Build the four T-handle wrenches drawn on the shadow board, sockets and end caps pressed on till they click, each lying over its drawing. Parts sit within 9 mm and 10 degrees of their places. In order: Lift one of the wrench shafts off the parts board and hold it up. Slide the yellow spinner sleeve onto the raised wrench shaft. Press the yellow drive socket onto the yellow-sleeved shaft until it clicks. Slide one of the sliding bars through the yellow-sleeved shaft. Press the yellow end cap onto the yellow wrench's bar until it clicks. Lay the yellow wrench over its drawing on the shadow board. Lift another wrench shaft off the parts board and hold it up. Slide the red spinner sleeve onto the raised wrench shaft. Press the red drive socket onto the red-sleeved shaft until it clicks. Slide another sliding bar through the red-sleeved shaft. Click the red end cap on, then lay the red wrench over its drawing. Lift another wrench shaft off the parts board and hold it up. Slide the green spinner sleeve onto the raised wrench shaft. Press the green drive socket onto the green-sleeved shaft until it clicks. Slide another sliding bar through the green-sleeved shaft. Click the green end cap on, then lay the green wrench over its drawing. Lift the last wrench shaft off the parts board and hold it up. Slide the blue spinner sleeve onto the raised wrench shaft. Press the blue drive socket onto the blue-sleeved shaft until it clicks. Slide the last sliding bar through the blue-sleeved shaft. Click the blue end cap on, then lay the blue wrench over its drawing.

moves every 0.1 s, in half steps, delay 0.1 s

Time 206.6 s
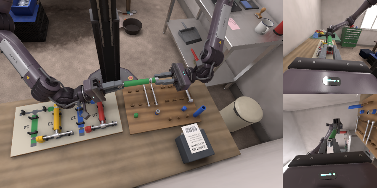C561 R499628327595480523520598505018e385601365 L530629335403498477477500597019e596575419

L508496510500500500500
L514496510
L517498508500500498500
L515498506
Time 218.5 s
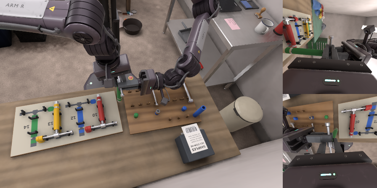C561 R496628328523597506406524477026e408564331 L494624322403500476500400500007e581595410

R493496519e492488498
R490494531e493478496
R491494529e493478496
R493496521e497482497
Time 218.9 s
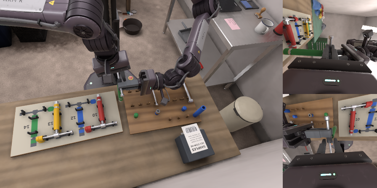C561 R495627332523597506406524477026e407561331 L494624322403500476500400500007e581595410

R495496513e496492499 L498498501
hold
hold
R500500502500498500474
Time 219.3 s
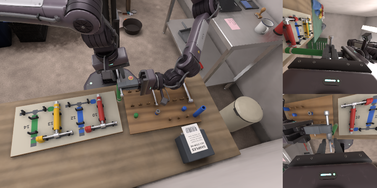C561 R495627334523597506406524477026e405559330 L494624322403500476500400500007e581595410

hold
R498498501500500500500
R498498501
hold
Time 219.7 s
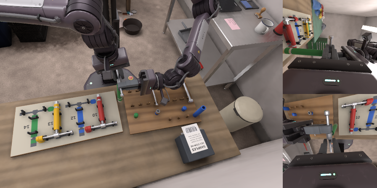C561 R495627334523597506406524477011e406559330 L494624322403500476500400500007e581595410

hold
hold
hold
hold
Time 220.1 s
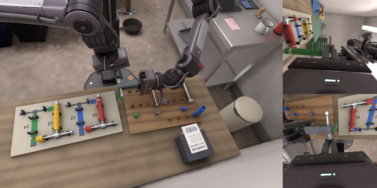C561 R495627334523597506406524477007e406559330 L494624322403500476500400500007e581595410

L497498503500500500512
hold
hold
hold
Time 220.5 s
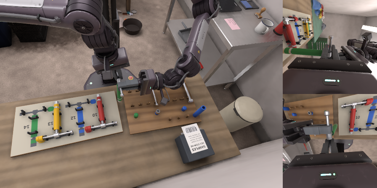C561 R495627334523597506406524477007e406559330 L494624322403500476500400500018e581595410

L500500502
hold
L507498504
L531498510
L546504513501500494500
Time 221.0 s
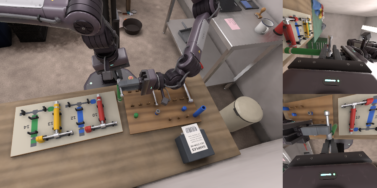C561 R495627334523597506406524477007e406559330 L496624322403500476500400500019e581595411

L549514510504500483500
L538526503508500467515
L520544493512500449500
R496496501500504500500 L508554485515500438500
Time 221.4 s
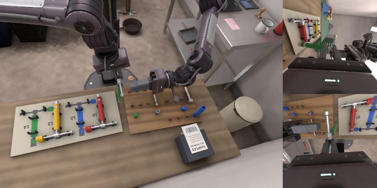C561 R495627334523597506406524477007e406559330 L506629323405519477482402495019e586590412

R490498498501516502500e499484498 L506558483517500432500
R485498494501532504500e497468495 L510558486517500430500
R480498491502548507500e495456495 L512556486517500430500
R476500490504558507500e497446495 L515554487517500430500
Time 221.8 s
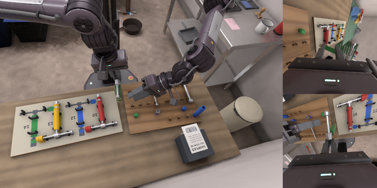C561 R493627333521598503402521494007e405556330 L508642319427566482436425484034e587583402

R472500489506564508500e499444496 L518552486515500430500e451470404
R470500489506566510500 L518550486515500430500
R472500489506568510500e509454498 L517544488516500434500e419470402
R472500489506568510500e515442499 L515540491514500442500e415462409
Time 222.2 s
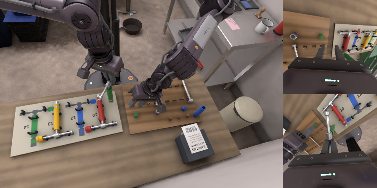C561 R487628330515599500410514542007e405546329 L512654316470595493408469477034e577578383

R472498489503566511500e514448501 L512534493511500455500e421464427
R473500493505566512500e512470501 L509530496506498468500e438478452
R477498494506564510500e514476501 L506526501
R479498495504558509500e512482501 L503522503501500496500
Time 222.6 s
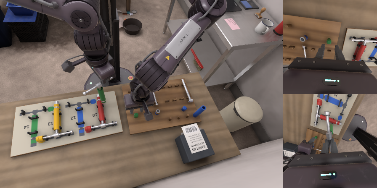C561 R482629327507600498437506577007e407536329 L514661314499600499403499475034e561571367

R483498494502546507500e508494500
R486500497503536505500e504492501 L497502503
R488500499503524505500e506484501
R494496501501514504500e510488500
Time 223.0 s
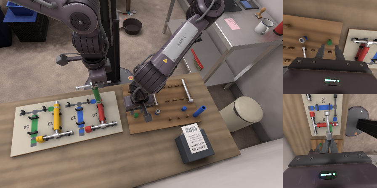C561 R477629325501600500472500596007e408533330 L514664314501600500403501475034e559572367

R498496501500506502500
hold
hold
hold
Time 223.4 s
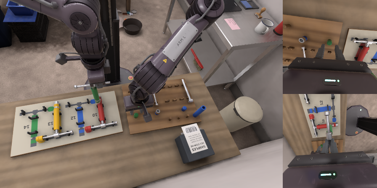C561 R477629325500600500476500597007e408531330 L514664314500600500403500475034e559572367

hold
hold
R501494502
hold
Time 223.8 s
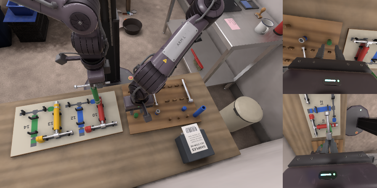C561 R477629325500600500475500597007e408531330 L514664314500600500403500475034e559572367

hold
hold
L503516503
L504534501
